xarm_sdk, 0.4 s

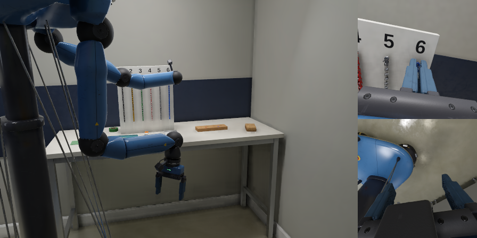R 318 -274 727, -15 -1 -99, 40 -91 -5, 94. L 819 285 1159, 51 86 0, 86 -51 0, 8. Base. Camera -350 -1062 1283, 66 71 -23, 73 -68 -2
right.set_servo_cartesian([318.0, -273.8, 726.7, -177.0, 8.1, 24.1])
right.set_gripper_position(850)
left.set_servo_cartesian([818.6, 284.8, 1159.2, 178.0, -89.7, 61.1])
left.set_gripper_position(68)
base.move(0.0, 0.0, 0.0)

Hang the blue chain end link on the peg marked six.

right.set_servo_cartesian([318.0, -273.8, 726.8, -177.0, 8.0, 24.1])
left.set_servo_cartesian([821.5, 289.2, 1158.5, 184.4, -89.8, 54.7])
left.set_gripper_position(0)
base.move(0.1, 0.0, 0.0)
